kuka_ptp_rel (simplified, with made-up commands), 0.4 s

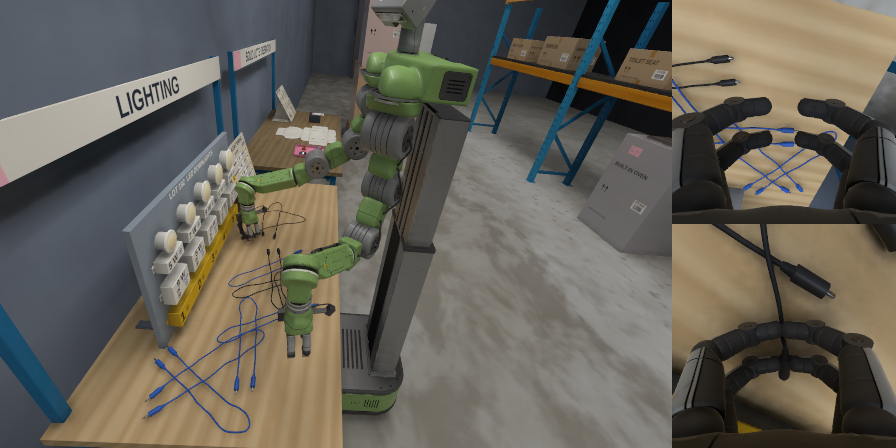R joints -5 15 30 28 154 87 27, 549 -159 780, 0 0 -100, -67 75 0, 0, tips 19 -8 132, 18 5 132, -18 11 129, -18 -11 130. L joints 57 -13 31 92 57 -144 -80, 271 489 918, 0 -1 -100, -17 98 -1, 22, tips 18 19 130, 18 -19 131, -18 -19 131, -18 19 131. Torso joints 822. Base. Camera 239 1014 1636, -5 -84 -54, -100 0 10

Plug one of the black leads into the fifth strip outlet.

R: PTP_REL {A1 -0.03, A2 -3.34, A3 4.62, A4 2.13, A5 -1.70, A6 4.26, A7 -1.65}
L: PTP_REL {A1 0.24, A2 -0.13, A3 0.02, A4 0.19, A5 0.14, A6 -0.07, A7 -0.16}
L: GRIP(22.3)
